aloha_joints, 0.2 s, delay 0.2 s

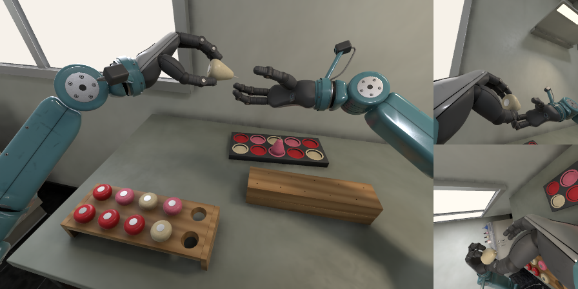R joints 56 59 -28 102 122 -44 96, 576 -204 282, 10 92 37, 69 20 -69, 66, tips 15 6 124, 21 87 126, 4 87 125. L joints 78 9 -43 84 84 -35 20, 582 -127 313, -11 -92 -38, -72 34 -61, 33, tips 15 -21 124, 25 -68 125, 7 -69 125. Torso joints 215. Base. Head -16 38. Camera 191 -24 441, 76 -22 -61, -28 -96 0
[1.357, 0.153, -0.753, 1.468, 1.471, -0.609, 0.355, 0.35, 0.015, -0.021, 0.124, 0.025, -0.068, 0.125, 0.007, -0.069, 0.125, 0.979, 1.028, -0.480, 1.782, 2.130, -0.774, 1.678, 0.69, 0.015, 0.006, 0.124, 0.021, 0.087, 0.126, 0.004, 0.087, 0.125, 0.215, 0.000, 0.000, 0.000, -0.281, 0.662]

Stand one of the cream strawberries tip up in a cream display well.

[1.357, 0.153, -0.753, 1.468, 1.471, -0.609, 0.355, 0.19, 0.017, -0.037, 0.121, 0.023, -0.060, 0.123, 0.006, -0.062, 0.123, 1.037, 1.006, -0.533, 1.816, 2.060, -0.737, 1.766, 0.53, 0.015, 0.014, 0.124, 0.021, 0.080, 0.125, 0.004, 0.079, 0.125, 0.215, 0.000, 0.000, 0.000, -0.283, 0.660]
